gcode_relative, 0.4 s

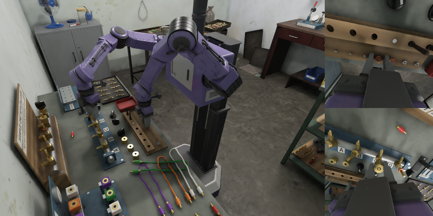R 585 -51 963, 0 0 -100, 52 -85 0, 27. L 349 20 866, 0 -1 -100, 1 -100 1, 30. Base. Camera 634 740 1548, -37 -70 -61, -88 48 -1

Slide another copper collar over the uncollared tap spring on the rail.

T1 G91 G1 X0.5 Y-0.2 Z-0.2 A0.0 B0.0 C0.0 S0.0
T2 G91 G1 X0.4 Y-0.2 Z-0.4 A0.0 B0.0 C0.0 S0.3
